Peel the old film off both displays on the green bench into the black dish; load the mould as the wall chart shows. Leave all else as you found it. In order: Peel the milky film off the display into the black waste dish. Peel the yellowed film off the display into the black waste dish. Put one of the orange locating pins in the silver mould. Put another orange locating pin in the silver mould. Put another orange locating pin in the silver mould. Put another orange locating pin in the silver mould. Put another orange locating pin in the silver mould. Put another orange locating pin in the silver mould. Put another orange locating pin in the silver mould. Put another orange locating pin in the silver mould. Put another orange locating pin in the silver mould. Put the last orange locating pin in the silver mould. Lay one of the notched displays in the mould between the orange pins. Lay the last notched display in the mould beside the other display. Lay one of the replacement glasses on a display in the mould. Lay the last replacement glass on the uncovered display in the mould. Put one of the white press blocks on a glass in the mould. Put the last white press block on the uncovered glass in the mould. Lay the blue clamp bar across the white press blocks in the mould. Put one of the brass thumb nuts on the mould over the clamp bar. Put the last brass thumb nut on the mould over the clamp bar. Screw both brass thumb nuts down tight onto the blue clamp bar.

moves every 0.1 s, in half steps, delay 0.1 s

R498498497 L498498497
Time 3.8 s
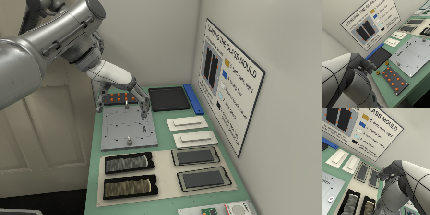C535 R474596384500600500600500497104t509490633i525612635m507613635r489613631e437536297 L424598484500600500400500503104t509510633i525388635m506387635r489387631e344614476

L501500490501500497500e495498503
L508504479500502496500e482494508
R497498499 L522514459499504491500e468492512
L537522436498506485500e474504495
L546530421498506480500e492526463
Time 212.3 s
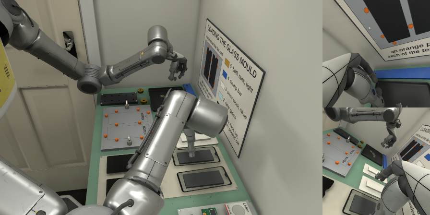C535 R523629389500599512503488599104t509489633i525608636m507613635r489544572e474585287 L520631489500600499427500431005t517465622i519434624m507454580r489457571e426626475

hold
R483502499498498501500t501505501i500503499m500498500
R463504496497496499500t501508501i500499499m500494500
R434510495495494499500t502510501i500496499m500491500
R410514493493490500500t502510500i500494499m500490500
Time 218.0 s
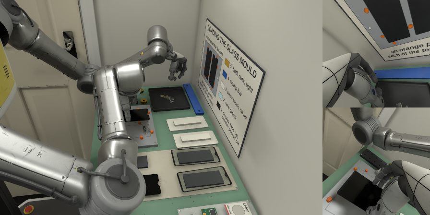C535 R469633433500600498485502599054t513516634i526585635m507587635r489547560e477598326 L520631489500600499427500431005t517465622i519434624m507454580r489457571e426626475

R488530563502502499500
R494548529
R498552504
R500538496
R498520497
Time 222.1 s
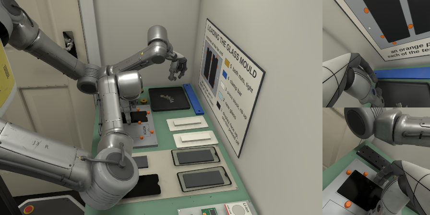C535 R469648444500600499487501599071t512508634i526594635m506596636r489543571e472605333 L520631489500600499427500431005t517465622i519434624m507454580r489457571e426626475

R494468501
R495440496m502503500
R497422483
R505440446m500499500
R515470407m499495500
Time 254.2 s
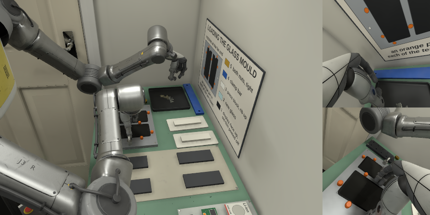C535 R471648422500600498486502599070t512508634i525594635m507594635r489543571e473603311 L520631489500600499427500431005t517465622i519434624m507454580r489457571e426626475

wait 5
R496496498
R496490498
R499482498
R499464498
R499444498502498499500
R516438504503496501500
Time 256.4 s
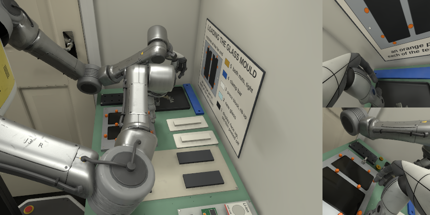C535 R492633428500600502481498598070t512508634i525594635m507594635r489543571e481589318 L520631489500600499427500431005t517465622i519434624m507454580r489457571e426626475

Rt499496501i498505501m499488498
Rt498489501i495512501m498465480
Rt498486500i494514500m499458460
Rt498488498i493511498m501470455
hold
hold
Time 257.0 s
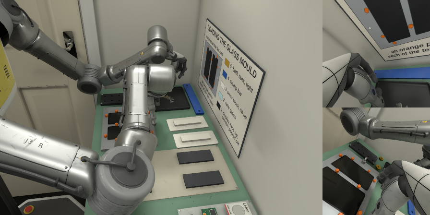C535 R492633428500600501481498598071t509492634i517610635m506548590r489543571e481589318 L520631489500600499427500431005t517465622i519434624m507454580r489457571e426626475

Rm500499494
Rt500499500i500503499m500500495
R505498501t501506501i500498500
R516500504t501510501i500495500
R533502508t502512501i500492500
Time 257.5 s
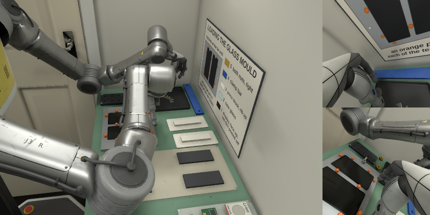C535 R493633428500600501481499598066t509494634i516606636m506547580r489543571e482589318 L520631489500600499427500431005t517465622i519434624m507454580r489457571e426626475

R548504514t502511500i500495499
R556506516t502510497
R557506517t502510494i500496499
R558506515t502509491i500493496
R558504515t502509491i500490493
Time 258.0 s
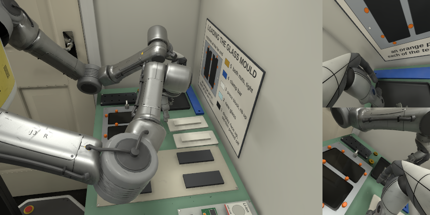C535 R506635433499600501481499598043t513512630i516596636m506547580r489543571e483586327 L520631489500600499427500431005t517465622i519434624m507454580r489457571e426626475

R558504515t502509494i500490490
R556506516t500502497i500491492
R556508516i500496495
R555514514t500498500i501496498
R548524514t500501500i500497499
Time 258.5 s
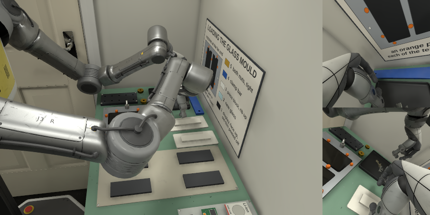C535 R521637436499600501481498598029t515519622i516582624m506547580r489543571e483583337 L520631489500600499427500431005t517465622i519434624m507454580r489457571e426626475

R536540509t500503500i500497500
R521544504t501504500
R508538502t500501500i500498500
R500524500t500503499i501495499m500500498r500500498
R498510497t500501500i500501500m500500501r501500500
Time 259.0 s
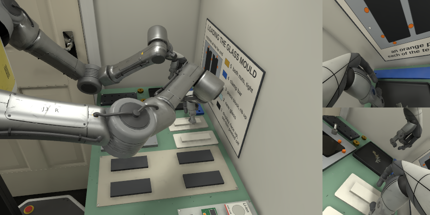C535 R529648439499600502481498598024t515522622i517577623m506547580r489543571e480585349 L520631489500600499427500431005t517465622i519434624m507454580r489457571e426626475

Ri500502500m500500501
Rr500500501
hold
Rt500501500
hold
R495496496
hold
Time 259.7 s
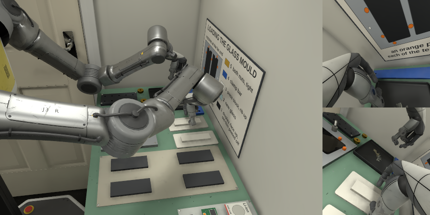C535 R529648439500600501481499598023t515523622i517578623m506547580r489543571e480585349 L520631489500600499427500431005t517465622i519434624m507454580r489457571e426626475

hold
hold
R496508498
R496516498
R496516498
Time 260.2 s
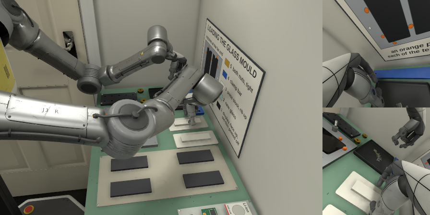C535 R529650439500600501481499598023t515523622i517578623m506547580r489543571e480586349 L520631489500600499427500431005t517465622i519434624m507454580r489457571e426626475

R497510499
R497508499
R498506497
hold
hold
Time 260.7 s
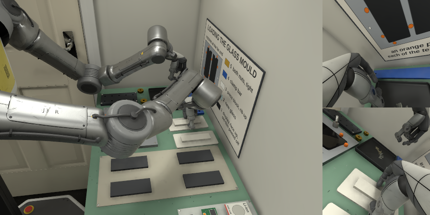C535 R529653439500600501481499598023t515523622i517578623m506547580r489543571e479587350 L520631489500600499427500431005t517465622i519434624m507454580r489457571e426626475

R496498498
hold
Rt500501500i500499500
Rt501505500i500495500
Rt502508500i501492500
Rt502510500i501490500
hold
Rt500503499i500497499m500500499r500500499
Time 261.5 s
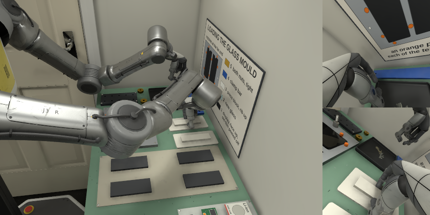C535 R529653439500600502481498598012t516530622i518571624m507547580r489543571e479587350 L520631489500600499427500431005t517465622i519434624m507454580r489457571e426626475

Rt500507497i501493496m500500496r500500497
Rt501510496i502490495
Rt501510497m500500497r500500497
Rt501511497i502489496m500500497r500500497
Rt501511498m500500497r500500497
Rt501511497m500500497r500500497
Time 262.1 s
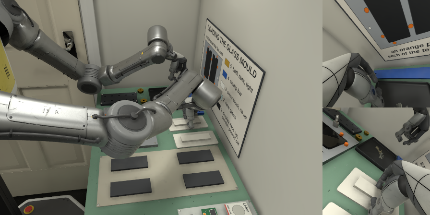C535 R529653439500600501481499598011t517531622i518570623m507547575r489543567e479587350 L520631489500600499427500431005t517465622i519434624m507454580r489457571e426626475

Rt501511497m500500497r500501497
Rt501511497m500500497r500501497
R496488498t501511497m500500497r500501497
R496474498t501511497m500500497r500501498e507484500
R498454497t501511497m500501498r500501498e512474493
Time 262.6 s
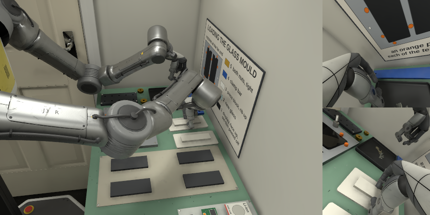C535 R529652439500600501481499598011t517531622i518570623m507547570r489545562e480586349 L520631489500600499427500431005t517465622i519434624m507454580r489457571e426626475

R495436496t501511497m500501498r500502499
R485422498t501511497m500501499
R469416499t501511497
R437440503500502500500t501511497
R403474504t501511497
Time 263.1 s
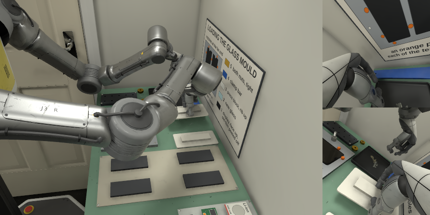C535 R525634440500600501481499598012t517531622i518570623m507548568r489547560e484580340 L520631489500600499427499431005t517465622i519434624m507454580r489457571e426626475

R385494505501502502500t501511497e498524457
R383498506501504502500t501511497
R386498507t501511497
R386500507499502503500t501511497
R386500507499502503500t501511497
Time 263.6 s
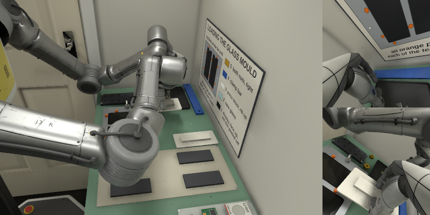C535 R496633442501600502484499599012t517531622i518570623m507548568r489547560e482587331 L520631489500600499427499431005t517465622i519434624m507454580r489457571e426626475

R387502506501502502500t501511497
R396510506501502502500t501511497
R414522504t501511497
R447542501t501511497
R478556499500500500500t501511497
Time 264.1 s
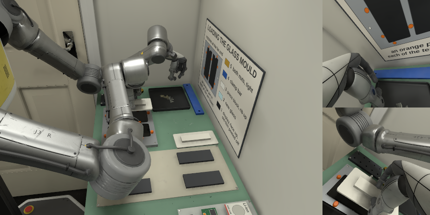C535 R470637444500600502486498599012t517531622i518570623m507548568r489547560e477597332 L520631489500600499427500431005t517465622i519434624m507454580r489457571e426626475

R496550498t501511497
R499530498t501511497
R497512499t501511497
Rt501511497
Rt501511497
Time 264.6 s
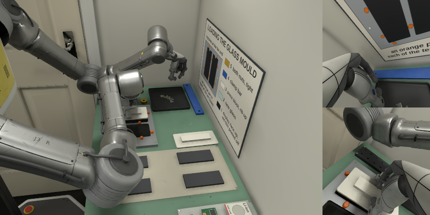C535 R469646444500600501486499599012t517531622i518570623m507548568r489547560e475602331 L520631489500600499427500431005t517465622i519434624m507454580r489457571e426626475

Rt501511497
Rt501511497i501490497
Rt501511497
hold
R501498497
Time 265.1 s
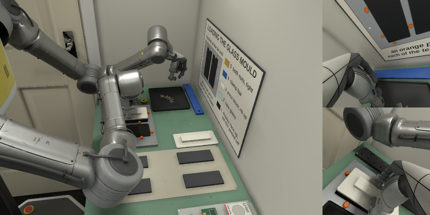C535 R469646444500600501486498599011t517532622i518570623m507548568r489547560e475602331 L520631489500600499427500431005t517465622i519434624m507454580r489457571e426626475

hold
Rt501511497i502489496
Rt501511497
Rt501511497
R496500498t501511497
R496506498t501511497
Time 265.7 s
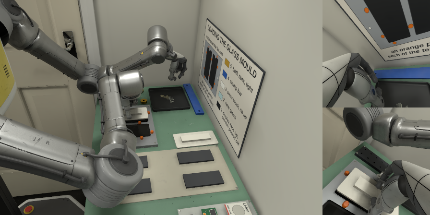C535 R469646444500600501486499599011t517532622i518570623m507548568r489547560e475602331 L520631489500600499427500431005t517465622i519434624m507454580r489457571e426626475

R498510497500498500500t501511497
R498512497t501511497
R498510497t501511497
Rt501511497
Rt501511497
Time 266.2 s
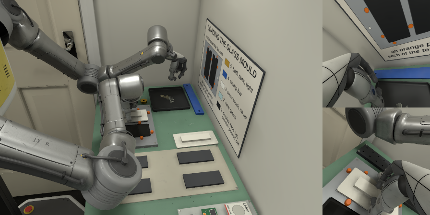C535 R469649444500600501486499599011t517532622i518570623m507548568r489547560e474603331 L520631489500600499427500431005t517465622i519434624m507454580r489457571e426626475

Rt501511497
Rt501511497
Rt501511497
Rt500506498i501494498
Rt500501500i500499500
Rt500499500i500501500
hold
Rt500499500i500501500
hold
Rt499496500i499504500
Rt499493500i499506500m500499505r500498505
Rt499495500m500498508r500499506
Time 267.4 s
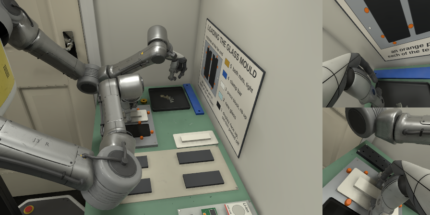C535 R469649444500600501486499599020t516526622i517576624m507548569r489546562e474603331 L520631489500600499427500431005t517465622i519434624m507454580r489457571e426626475

Rm500498508r500499506
Rm500500507r500499505
Rr500498504
R497494499m500501503r500499503
R497484499
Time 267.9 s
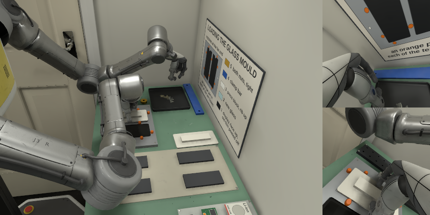C535 R469649444500600501486499599023t515524622i517578624m507547579r489544570e474603331 L520631489500600499427500431005t517465622i519434624m507454580r489457571e426626475

R499466498r500500501
R501444497501500497500
R517438490501500495500
R550454478501498495500
R579476465501498495500
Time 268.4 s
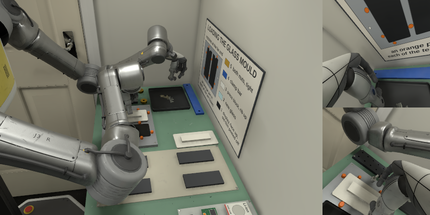C535 R474638442503600502485498599023t515524622i517578624m507547580r489544571e478596329 L520631489500600499427500431005t517465622i519434624m507454580r489457571e426626475

R593494461501500495500
R595502460501500495500
R597504459501500495500
R597506459500500493500
R595506460
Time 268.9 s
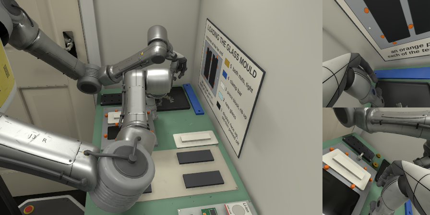C535 R499638432507600503485498599023t515524622i517578624m507547580r489544571e482589321 L520631489500600499427500431005t517465622i519434624m507454580r489457571e426626475

R595504460501500495500
R595504460500498493500
R595506460500498493500
R595506460500500493500
R588512464501500495500
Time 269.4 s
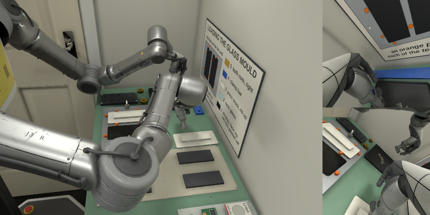C535 R525640421512599504483498599023t515524622i517578624m507547580r489544571e483584319 L520631489500600499427500431005t517465622i519434624m507454580r489457571e426626475

R577522469501500495500
R556532476
R527534486
R506526494
R498512497
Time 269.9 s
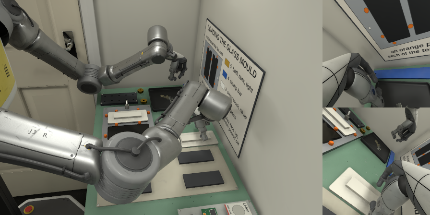C535 R538648417514599504483498599023t515524622i517578624m507547580r489544571e483586323 L520631489500600499427500431005t517465622i519434624m507454580r489457571e426626475

hold
hold
R497498499
hold
hold
R497498499
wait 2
R492496498
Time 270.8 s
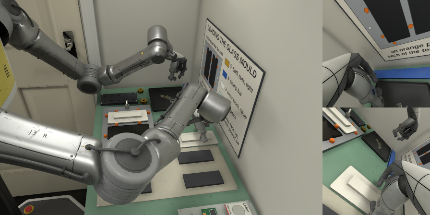C535 R538648417515599504483498599023t515524622i517578624m507547580r489544571e483586323 L520631489500600499427500431005t517465622i519434624m507454580r489457571e426626475

R485496498
R484496496
R484496496
hold
hold
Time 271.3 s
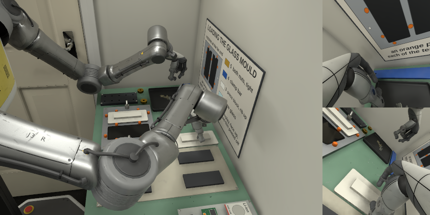C535 R535648416515599504483498599023t515524622i517578624m507547580r489544571e482587320 L520631489500600499427500431005t517465622i519434624m507454580r489457571e426626475

hold
R497508499e501498506
R497518499
R498518497
R496514498
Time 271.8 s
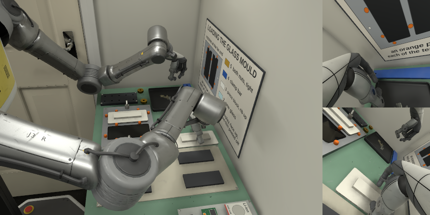C535 R535651416514599504483498599023t515524622i517578624m507547580r489544571e482587321 L520631489500600499427500431005t517465622i519434624m507454580r489457571e426626475

R497510499
R497508499
hold
hold
Rt500502500i500498500
Rt501505500i501494500
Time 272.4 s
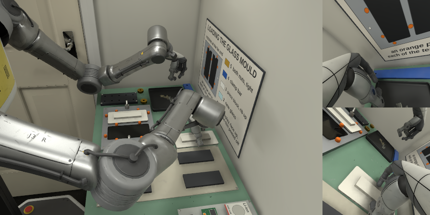C535 R535653416515599504483498599023t515524622i517578624m507547580r489544571e482588321 L520631489500600499427500431005t517465622i519434624m507454580r489457571e426626475

Rt501509500i501491500
Rt502511500i501490500
Rt500501500i500498500
Rt500503498i501498498m500500499r500500499
Rt500507497i501493496m500500496r500500497
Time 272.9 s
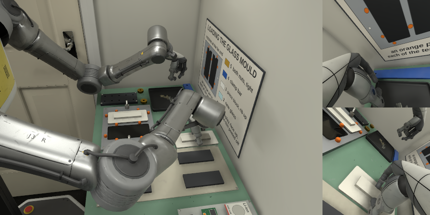C535 R535653416515599504483498599013t516530622i518571623m507547580r489544571e482588321 L520631489500600499427500431005t517465622i519434624m507454580r489457571e426626475

Rt501510497i502490496
R499498498t500509498i501491497m500500497r500500497
Rt501511498i502490497m500500497r500500497
Rt501511498m500500497r500500497
Rt501511497m500500497r500500497
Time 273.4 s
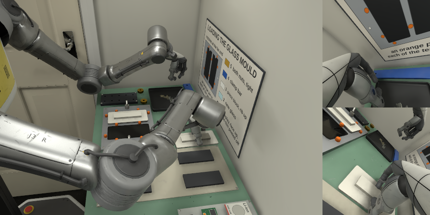C535 R535653416515599504483498599011t517531622i518570623m507547574r489544566e482588321 L520631489500600499427500431005t517465622i519434624m507454580r489457571e426626475

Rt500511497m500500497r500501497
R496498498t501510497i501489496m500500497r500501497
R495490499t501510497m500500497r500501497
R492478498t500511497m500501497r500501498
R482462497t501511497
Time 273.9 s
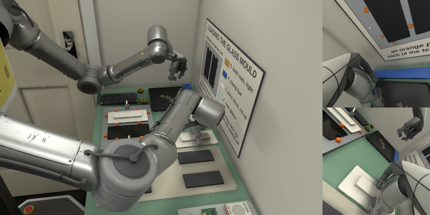C535 R534651416515599504483498599011t517531622i518570623m507547569r489545561e482588320 L520631489500600499427500431005t517465622i519434624m507454580r489457571e426626475

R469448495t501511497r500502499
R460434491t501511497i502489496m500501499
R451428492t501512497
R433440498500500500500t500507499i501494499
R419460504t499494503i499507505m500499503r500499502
